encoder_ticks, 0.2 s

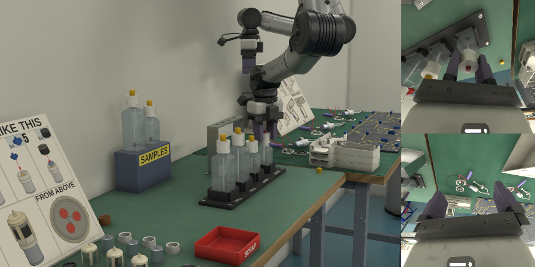R joints -29 10 -15 134 2 -103 18, 196 -193 281, 0 0 -100, 0 -100 0, 94. L joints -10 33 -62 106 5 -72 10, 127 150 118, 1 1 -100, -81 -58 -1, 33. Torso joints 670. Base. Camera 65 1759 479, 15 -96 -21, -99 -15 -2
1721,2167,1879,3571,2068,871,2258,94,1930,2428,1345,3254,2110,1228,2166,33,670,0,0,2048

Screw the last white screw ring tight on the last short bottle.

1720,2168,1880,3572,2069,871,2258,94,2016,2457,1226,3253,2138,1241,1916,22,670,0,0,2048
